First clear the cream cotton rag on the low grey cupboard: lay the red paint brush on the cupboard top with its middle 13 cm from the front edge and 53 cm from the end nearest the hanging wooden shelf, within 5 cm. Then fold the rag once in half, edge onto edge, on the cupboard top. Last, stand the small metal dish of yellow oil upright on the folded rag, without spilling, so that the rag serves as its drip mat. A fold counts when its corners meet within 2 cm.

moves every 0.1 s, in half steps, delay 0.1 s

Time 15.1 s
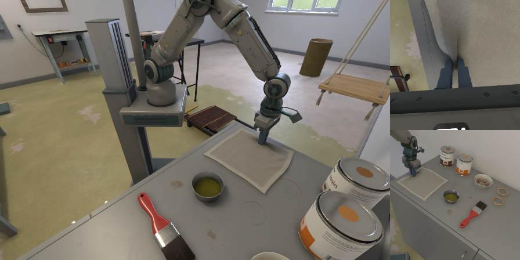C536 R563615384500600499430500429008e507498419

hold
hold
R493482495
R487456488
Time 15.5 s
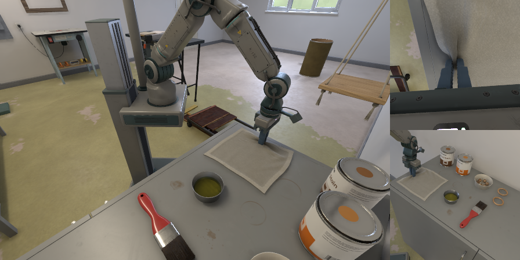C536 R563615384500600500430500429007e507498419

R479430479
R471420473
R461426462e450470501
R453438453
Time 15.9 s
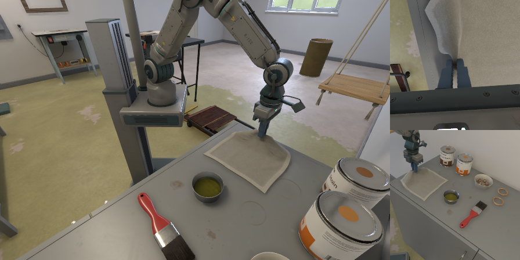C536 R558601379500600500430500429007e500493421

R444460443
R437480438
R436506436
R437526438
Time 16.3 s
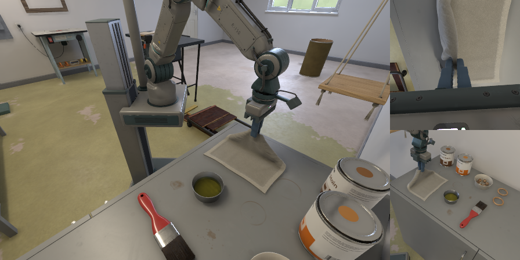C536 R547594368500600500430500429007e492489419

R445548444
R453560453
R465564464
R475558474
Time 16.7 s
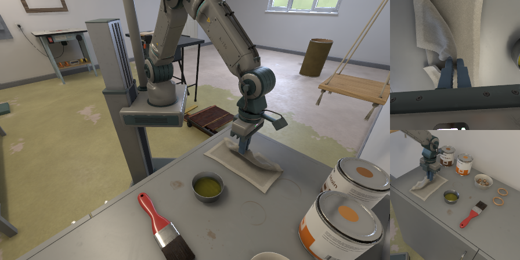C536 R536604357500600500430500429006e489493412

R487538488
hold
hold
hold
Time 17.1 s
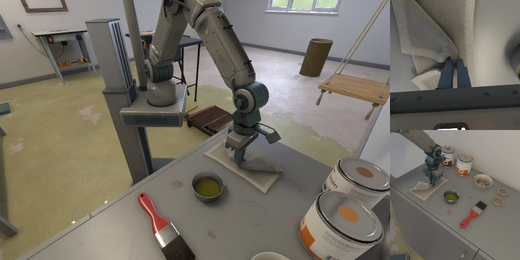C536 R533610355500600500430500429006e490496407

R501482502500466500509
R504468505500434500500
R512464514499414498500
R521474524500410500500
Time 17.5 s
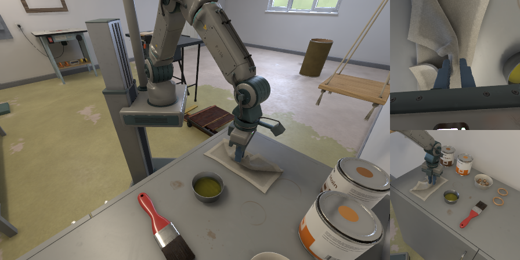C536 R534606355500600500453500412015e487495408

R529484530500408500500
R531492532500408500500e486502491
R531496532500408500500
R531498532500408500500
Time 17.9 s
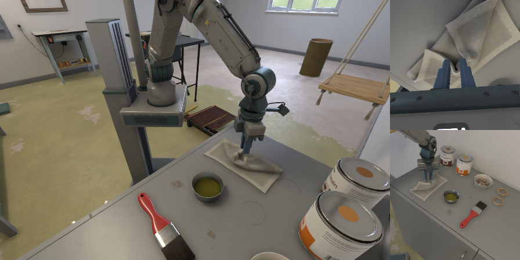C536 R540603361500600500516500401015e484494408

R531498532500412500500
R529498530500420500500
R517498517500448500500
R507500508
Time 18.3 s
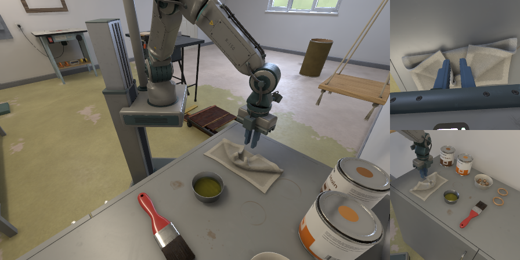C536 R546603367500600500568500427015e483495406

hold
hold
R500518497500500500484
R498536494
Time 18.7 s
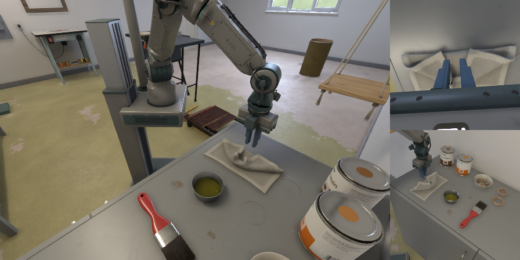C536 R546603368500600500571500430011e483495406

R490542485
R479534476
R468524470
R468516470
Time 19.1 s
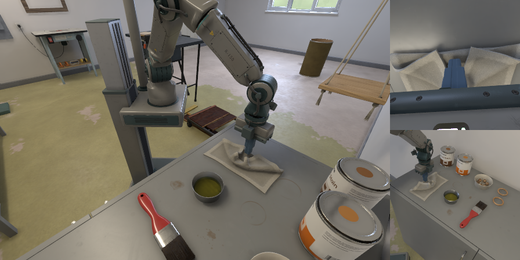C536 R543610364500600500571500430000e484498402

R480506480
hold
R500500500
hold
R499500498500500500540
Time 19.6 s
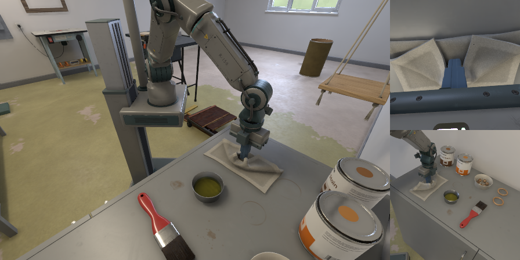C536 R540612361500600500571500430000e482499400

R487492488500500500540
R473486473500500500540
R463480464500500500540
R461476459500500500540
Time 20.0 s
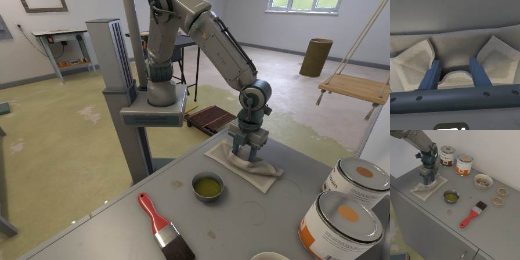C536 R537610358500600500571500430049e480499400

R461472459500500500533
R460468461
R463456464
R468448467
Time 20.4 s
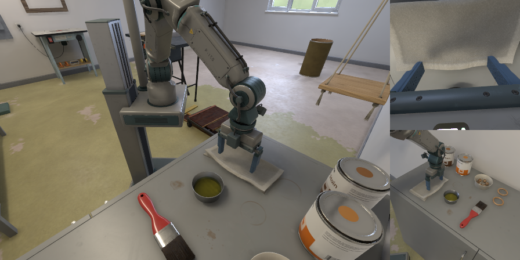C536 R529605350500600500571500430110e474497399

R480464480
R492486491
hold
R501500502
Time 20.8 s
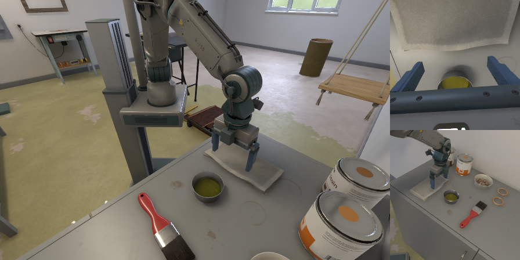C536 R525598345500600500571500430110e471496400

hold
hold
R480502483
R457504463
R430508439
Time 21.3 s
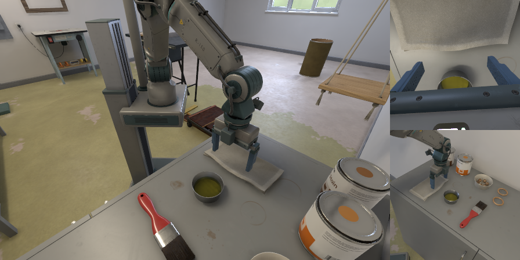C536 R524598345500600500571500430110e471496400

R421512431
R433526442e464526468
R456534462
R480526483
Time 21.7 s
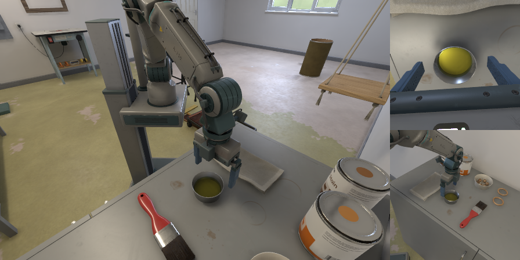C536 R509601332500600500571500430110e464499395

R493510495500500500500
hold
hold
R502518499
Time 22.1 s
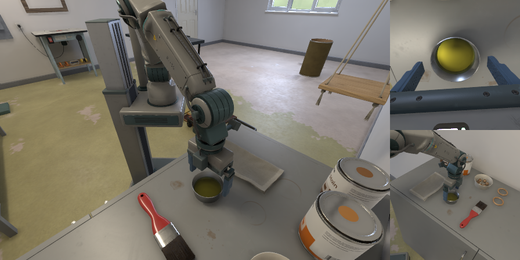C536 R507604330500600500571500430110e462502392

R499534498
R499542498
R499536498
R500522500
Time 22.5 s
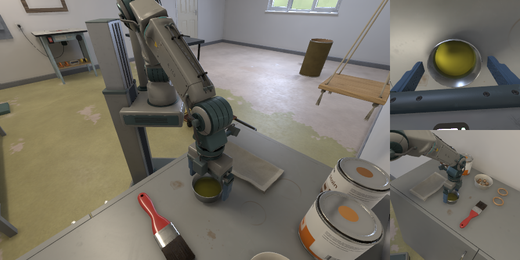C536 R507610330500600500571500430110e463504390

hold
hold
hold
R500498500500500500493
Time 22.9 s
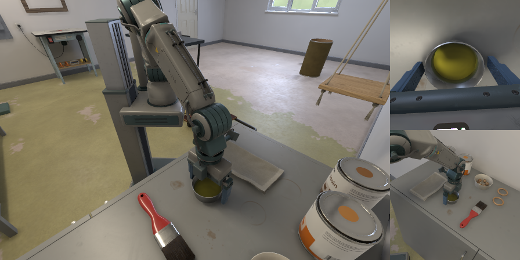C536 R507613330500600500571500430110e463505389

hold
R500500500500500500493
R500500500500500500493
R500500500500500500493
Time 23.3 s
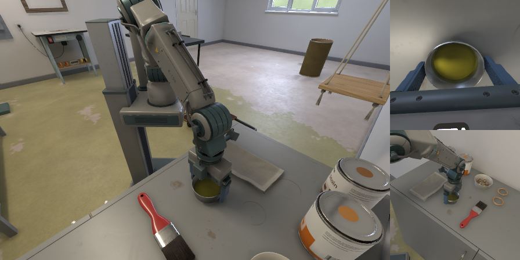C536 R507613330500600500571500430096e463505389

R500500500500500500493
R500500500500500500493
hold
R500500500500500500493
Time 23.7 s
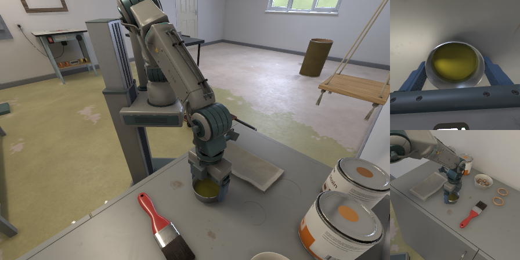C536 R507613330500600500571500430091e463505389

R500500500500500500504
hold
hold
hold
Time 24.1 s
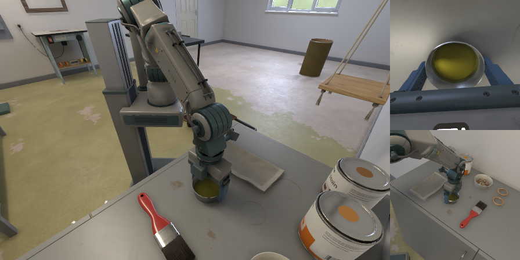C536 R507613330500600500571500430091e463505389

hold
hold
R503482503
R509464511
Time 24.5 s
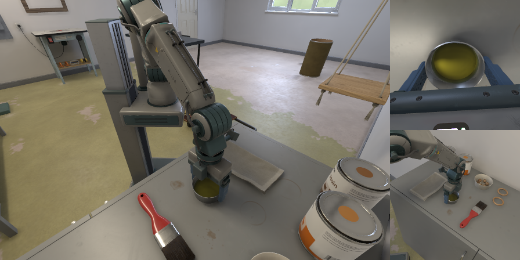C536 R507613330500600500571500430091e463505389

R528454526
R544462541
R558478553
R562490558
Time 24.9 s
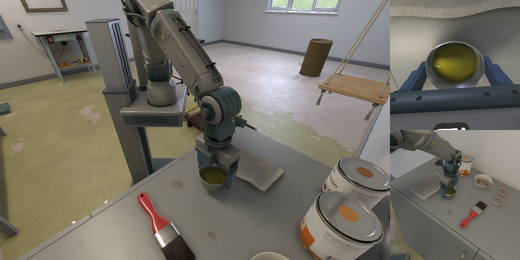C536 R513605336500600500571500430091e465501394

R566498559
R564500558
R563500559
R560502556
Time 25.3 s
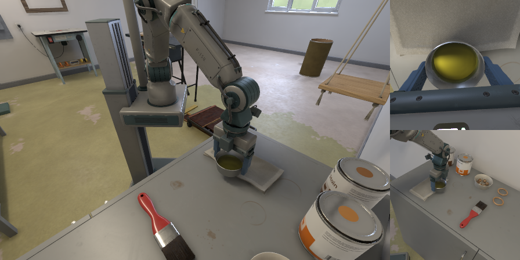C536 R526604348500600500571500430091e472498398

R551514549
R539526535
R521528521
R511522509
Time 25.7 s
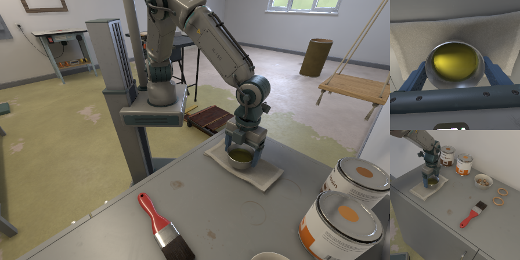C536 R536608357500600500571500430091e478497400

R501512502
R500504500
hold
hold
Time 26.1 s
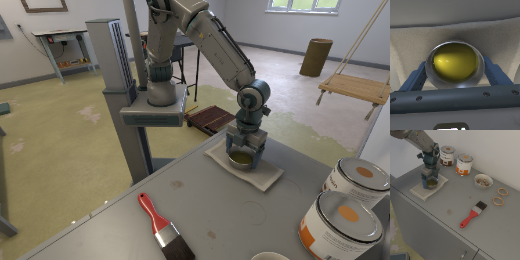C536 R536610357500600500571500430091e480499400

hold
R500500500500500500519
hold
hold
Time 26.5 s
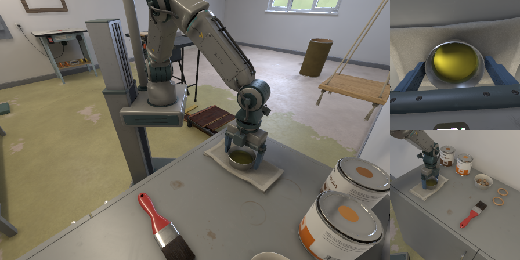C536 R536610357500600500571500430110e480499400

hold
hold
hold
R500468500
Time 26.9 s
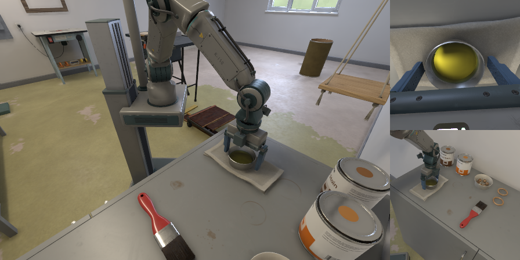C536 R536610357500600500571500430110e480499400

R500430500
R500390500e472460535
R498378501e471460539
R500386500
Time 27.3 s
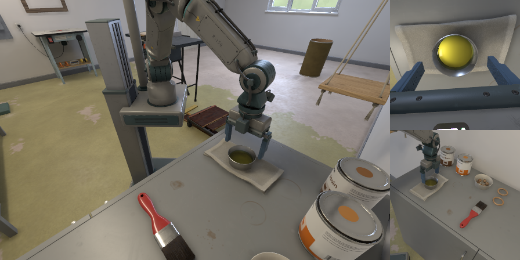C536 R536595357500600500571500430110e477494404

R498408501
R501448502
R500480500
R500500500
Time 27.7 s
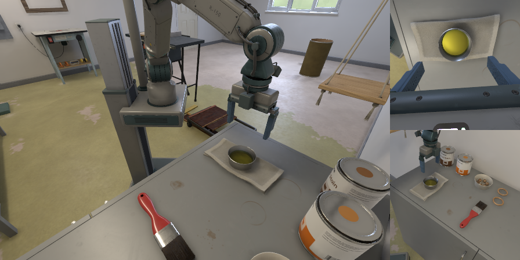C536 R536579357500600500571500430110e473488410

hold
hold
hold
hold
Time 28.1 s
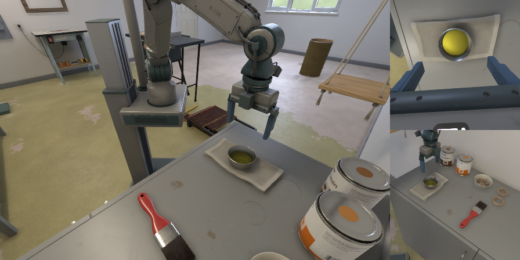C536 R536579357500600500571500430110e473488410

hold
hold
hold
hold
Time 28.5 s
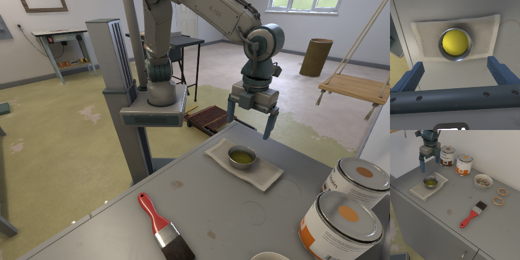C536 R536579357500600500571500430110e473488410

hold
hold
hold
hold
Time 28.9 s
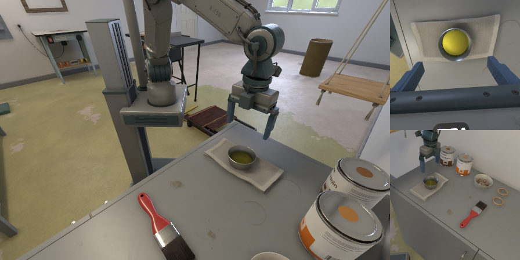C536 R536579357500600500571500430110e473488410

hold
hold
hold
hold
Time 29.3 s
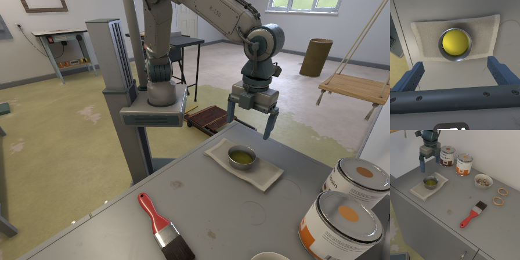C536 R536579357500600500571500430110e473488410

done
